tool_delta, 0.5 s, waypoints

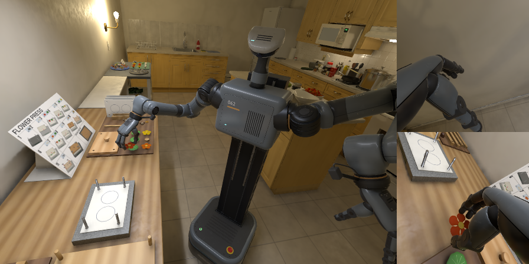R -311 585 780, -1 100 0, -66 -1 -75, 48, tips 17 16 123, 27 80 125, 6 80 124, -13 41 60. L 444 432 251, 0 100 1, -42 -1 91, 96, tips 17 13 122, 29 -106 123, 6 -107 125, -18 -107 121. Camera 1548, 4 53 85, 100 -8 0

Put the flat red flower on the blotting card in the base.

R622664487499501499485t500505500i500498500m500497499r500500500 L500500500
